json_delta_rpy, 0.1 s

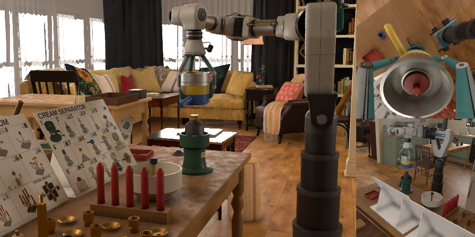R 451 -102 290, 0 -1 -100, -43 90 -1, 104, tips 0 -56 199, 51 30 200, -52 31 200. Base. Camera 63 1535 457, 26 -95 -15, -96 -26 -1

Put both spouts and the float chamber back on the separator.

{"arm": {"position": {"x": 0.3, "y": -0.2, "z": -23.5}, "grip": 0.51}}
